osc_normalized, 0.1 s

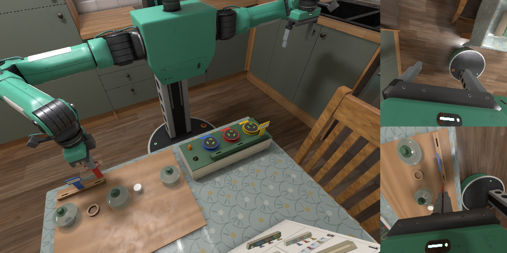R 448 -474 130, 0 0 -100, -100 3 0, 2. L 337 440 286, 0 1 -100, 0 -100 -1, 110. Camera 913 -303 635, -66 26 -71, 42 91 -6

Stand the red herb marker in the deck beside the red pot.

[0.033, 0.141, 0.033, 0.000, 0.000, 0.000, 1.00, 0.000, 0.000, 0.000, 0.000, 0.000, 0.000, -1.00]
